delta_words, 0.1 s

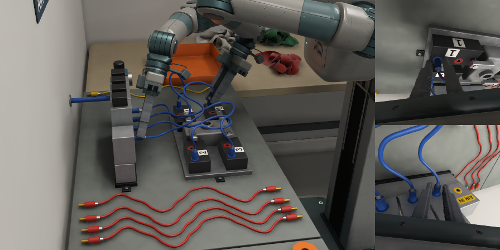R -130 641 1116, -23 82 -52, 13 -50 -85, 23. L 81 670 1398, -50 82 -27, 48 0 -88, 23. Base. Camera 1583, 0 48 88, 100 0 0

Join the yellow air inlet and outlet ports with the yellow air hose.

R right 6 up 34 away 14 L right 4 up 8 away 2 B500500500
